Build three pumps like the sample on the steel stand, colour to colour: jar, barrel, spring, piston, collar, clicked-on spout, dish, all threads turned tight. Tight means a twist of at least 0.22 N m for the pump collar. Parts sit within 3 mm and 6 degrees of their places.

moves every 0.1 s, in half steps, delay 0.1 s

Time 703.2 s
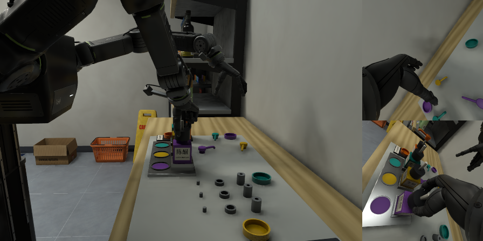C513 R499554438499600500541501591041t512512604i520565605m505566605r492536547l482535542e468459367 L543531483501600500404501529081t513510603i518411604m503410605r489410602l476412586e455481527

R500502500501564498500e530590435
R501500498501600498500
R503498497501628498500
R503498497501640496500e533532563
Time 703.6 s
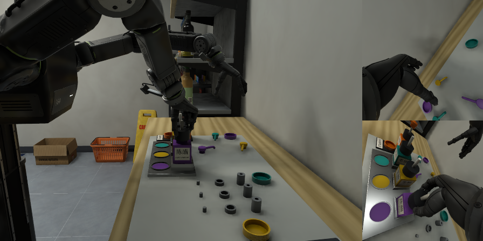C513 R499554438499600499576502565041t512512604i520566605m505566605r492536547l482535542e473472359 L543531483501600500404501529081t513510603i518411604m503410605r489410602l476412586e455481528

R502500499501644498500e526500604
R501502498501644498500e509466637
R499502498498644499500e491450657
R497500495496644499500e476450661
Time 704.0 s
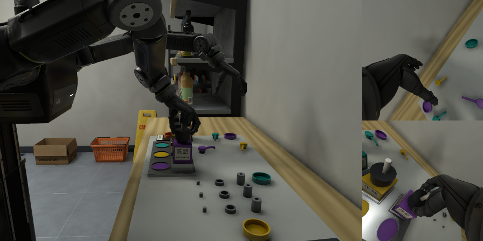C513 R500554438499600501599501486041t512512604i520565605m505566605r492536547l482535542e475469379 L543531483501600500404501529081t513510603i518411604m503410605r489410602l476412586e455481527

R497500495496646499500e477476641
R497500495498642499500e476492620
R497500497498606499500e481502586
R496500499498560499500
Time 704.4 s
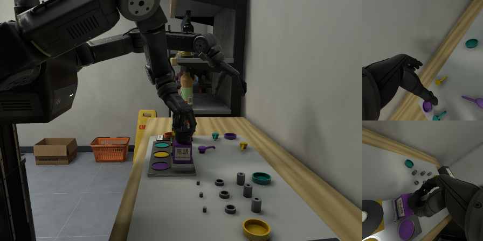C513 R500554437500600501556501417041t512512604i520565605m505566605r492536547l482535542e471465400 L543531484501600500404501529081t513510603i518411604m503410605r489410602l476412586e455481527

Rt503515498m500494499
hold
hold
R497500497
